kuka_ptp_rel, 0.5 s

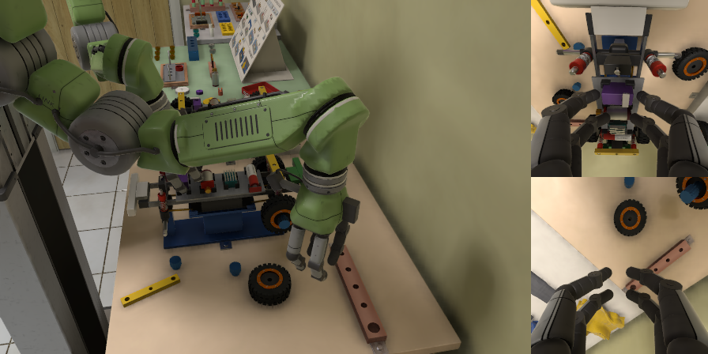R joints 21 -19 62 65 51 -137 -17, 441 -341 161, 0 -2 -100, 67 74 -1, 19, tips 19 -18 146, 18 17 146, -18 17 146, -18 -18 147. L joints -70 -40 56 93 27 -126 21, 253 -63 157, 31 -1 -95, 0 100 -1, 51, tips 18 31 147, 18 -36 147, -18 -21 145, -18 24 145. Torso joints 826. Base. Camera 281 -809 670, 14 80 -58, 99 -17 0

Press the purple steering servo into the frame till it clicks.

R: GRIP(19.8)
L: PTP_REL {A1 2.34, A2 -1.16, A3 4.55, A4 1.84, A5 9.29, A6 -7.34, A7 -15.25}
L: GRIP(38.8)
L: SET_thumb({thumb_x 0.0, thumb_y -6.8, thumb_z 0.1})
L: SET_index({index_x 0.0, index_y 6.7, index_z 0.2})
L: SET_middle({middle_x 0.0, middle_y 3.8, middle_z 0.3})
L: SET_ring({ring_x 0.0, ring_y -4.6, ring_z 0.0})
